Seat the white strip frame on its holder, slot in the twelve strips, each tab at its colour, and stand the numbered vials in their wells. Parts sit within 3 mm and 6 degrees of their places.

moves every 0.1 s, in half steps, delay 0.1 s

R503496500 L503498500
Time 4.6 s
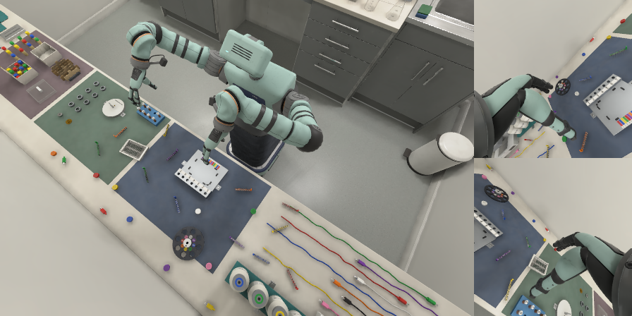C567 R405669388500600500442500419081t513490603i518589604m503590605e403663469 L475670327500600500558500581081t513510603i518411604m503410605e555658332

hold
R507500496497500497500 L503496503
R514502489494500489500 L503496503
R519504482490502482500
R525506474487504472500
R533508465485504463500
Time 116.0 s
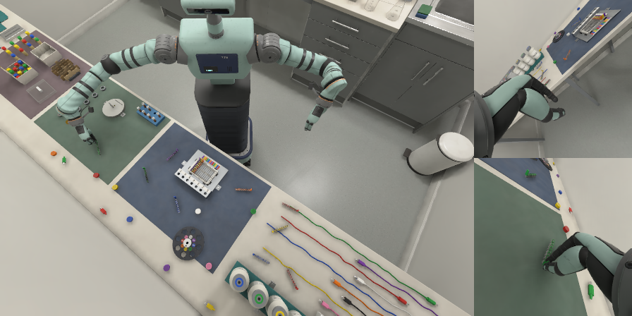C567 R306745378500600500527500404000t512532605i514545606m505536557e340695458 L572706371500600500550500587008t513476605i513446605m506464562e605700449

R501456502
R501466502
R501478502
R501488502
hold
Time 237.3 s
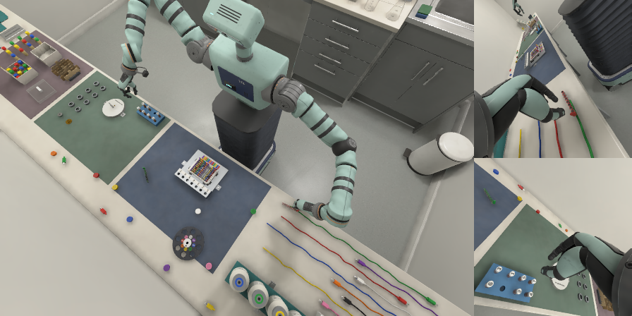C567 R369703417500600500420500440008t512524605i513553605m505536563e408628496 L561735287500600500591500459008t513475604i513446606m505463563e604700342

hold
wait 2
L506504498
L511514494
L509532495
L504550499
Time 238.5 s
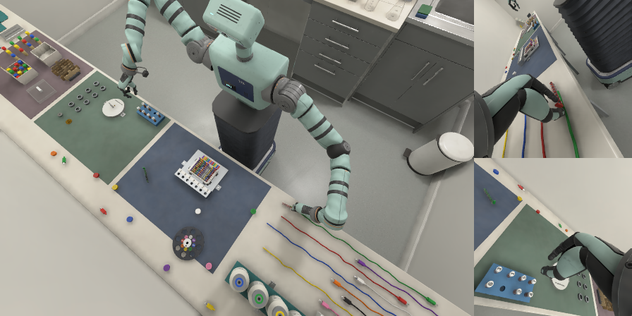C567 R369703417500600500420500440008t512524605i513553605m505536563e408628496 L562748286500600500591500459008t513475604i513446606m505463563e601707343

L500498503
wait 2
Lt500497500i500503500
Lt500495500i500505500
Lt500495500i500506500
Lt500495500i501506500
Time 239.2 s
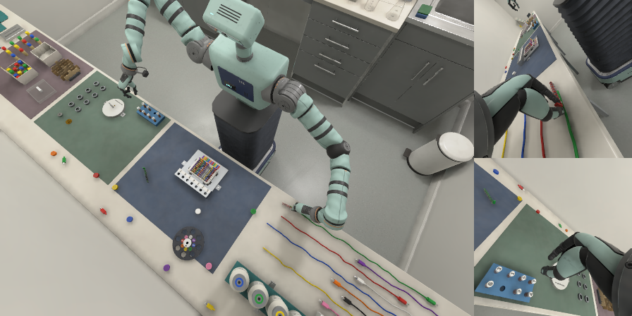C567 R369703417500600500420500440008t512524605i513553605m505536563e408628496 L562748286500600500591500459003t513472605i513450606m505463563e601707343

Lt500495500i501506500
Lt500495500i501506499
hold
Lt501496498i501505498m500500499
L500494503t501494498i501506498m500500497
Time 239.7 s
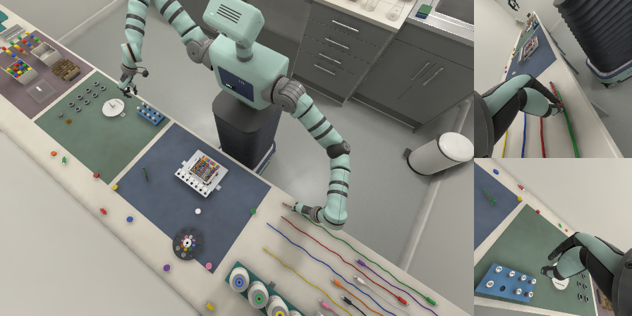C567 R369703417500600500420500440008t512524605i513553605m505536563e408628496 L562748286500600500591500459000t513468605i514455606m505463563e601707343

L500488503t501493498i501507498
L501480502m500500497
L501466502m500500497
L500454503
L500460503
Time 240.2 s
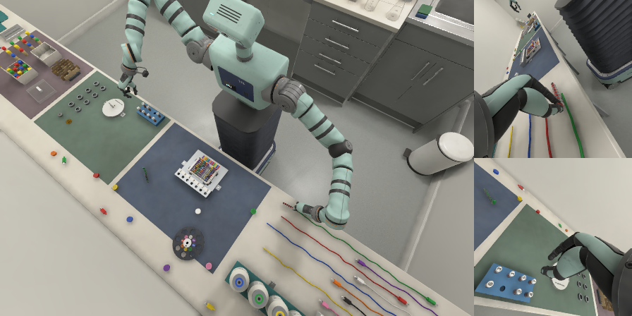C567 R369703417500600500420500440008t512524605i513553605m505536563e408628496 L562743286500600500591500459000t513468605i514455606m506463558e602705342

L500472503m500500498
L501484502
hold
hold
hold
L497482503500496500500
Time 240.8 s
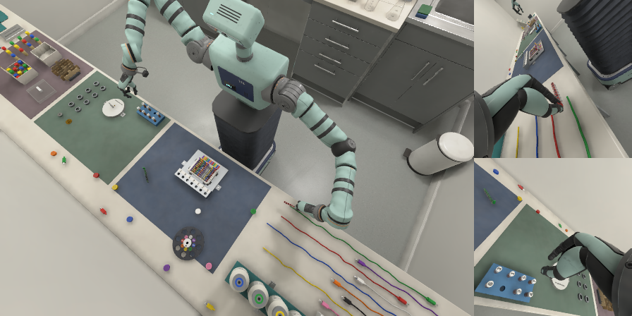C567 R369704417500600500420500440008t512524605i513553605m505536563e408628496 L562738286500600500591500459000t513468605i514455606m506463556e603701342

L489466509501488502500
L467458522503478503500e513498515
L438456535501472504500
L420468545501468507500
L411484550501466507500
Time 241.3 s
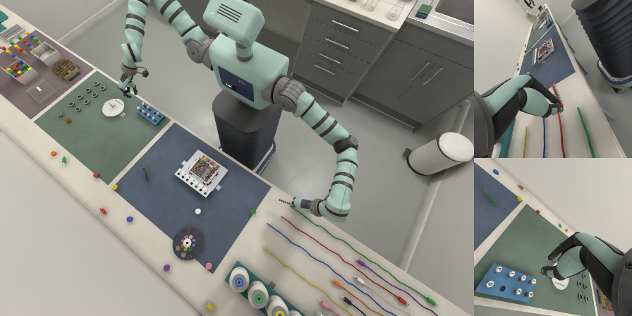C567 R369703417500600500420500440008t512524605i513553605m505536563e408628496 L554730290498600501596502473000t513468605i514455606m506463556e606699345

L407492551502466506500
L406496552502466509500e496532514
L407498554500464510500e493532511
L407498554499464508500e488526502
L407498554499466508500e482520491
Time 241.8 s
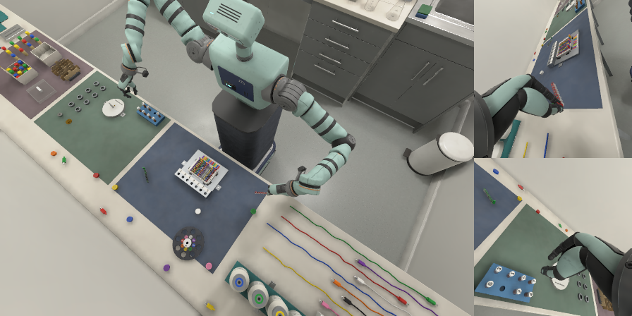C567 R369704417500600500420500440008t512524605i513553605m505536563e408628496 L529728304493600500600507506000t513468605i514455606m506463556e607706350

L407498551499466508500e475516479
L407498551499466506500e464518465
L407498554498466507500e446524457
L407498554498464507500e430532449
L410496551498466507500e410538447
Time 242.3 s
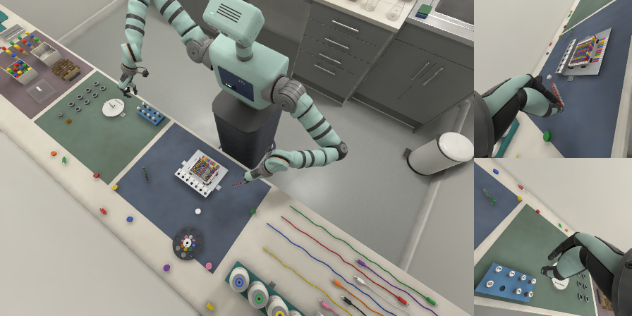C567 R369704418500600500420500440008t512524605i513553605m505536563e408628496 L503729318488599496592512538000t513468605i514455606m506463556e598711342

L425494541498474507500e407548463
L445494530497480505500e384612520
L456496526498482504500e349662581
L458498527500482503500e356622586
L440500537497478503500e376562554
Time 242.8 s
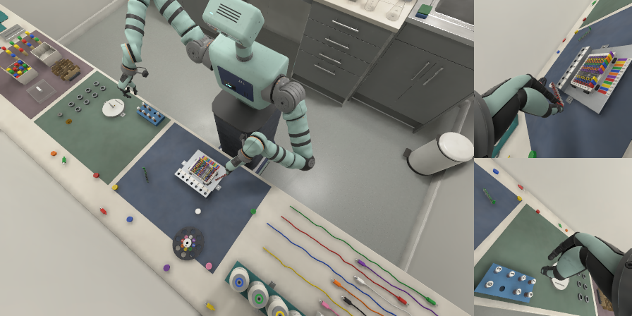C567 R369704417500600500420500440008t512524605i513553605m505536563e408628496 L484728328485598491579518559000t513468605i514455606m506463556e567735343

L420502545495470504500
L415514547495466504500
L417528548495466504500e415512539
L444540536495472504500e459506523
L476546518497482503500
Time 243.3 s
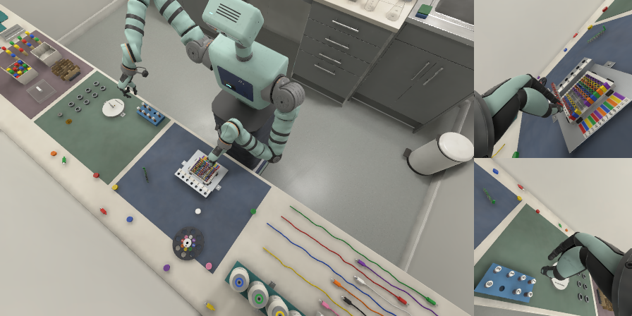C567 R369704418500600500420500441008t512524605i513553605m505536563e408628496 L463732340486598483559522578000t513468605i514455606m506463556e537745356

L497534505500490503500
L503514500
hold
hold
hold
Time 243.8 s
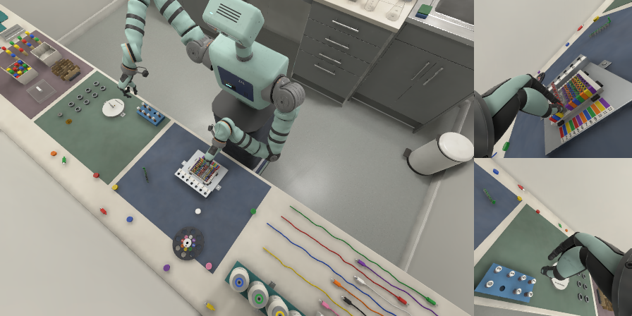C567 R369704418500600500420500440008t512524605i513553605m505536563e408628496 L460740342486597481551524583000t513468605i514455606m506463556e537746358

hold
L504498499
L506498498
hold
hold
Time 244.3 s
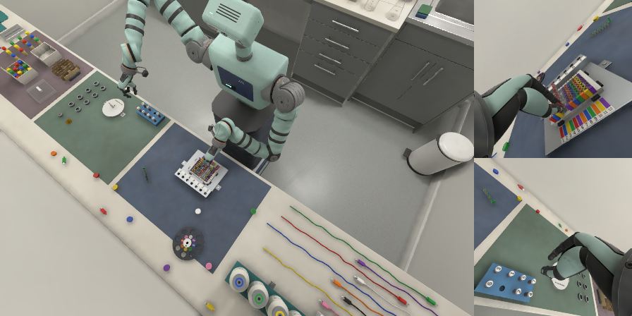C567 R369704418500600500420500440008t512524605i513553605m505536563e408628496 L460740342486597481551524583000t513468605i514455606m506463556e537746357

hold
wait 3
L504500499498500501500
L504502499497500503500
L504506502495500504500
L503510503493502504500
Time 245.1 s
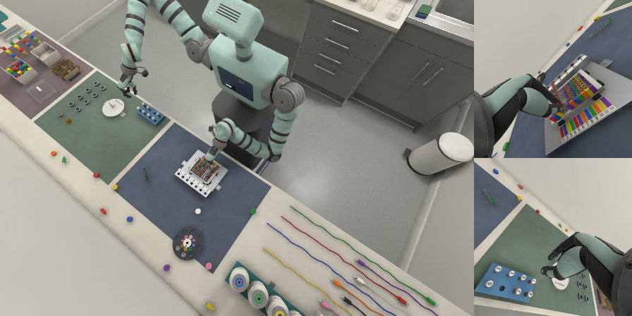C567 R369704418500600500420500440008t512524605i513553605m505536563e408628496 L460740341485597480551525582000t513468605i514455606m506463556e539746357

L500512503495502504500
L498512504497500503500
L503510503
L507508502498500501500
L507504502503500500500
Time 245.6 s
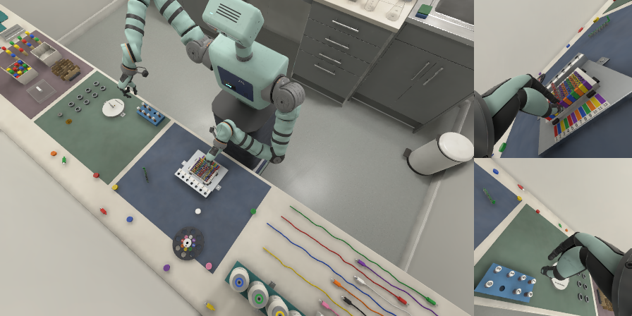C567 R369704418500600500420500440008t512524605i513553605m505536563e408628496 L460744342483595476551530581000t513468605i514455606m506463556e542745354

L505500503506500498500
L503496503509500492500e484504508
L500496500514500489500
L499496496518500488500
L498496494521500485500
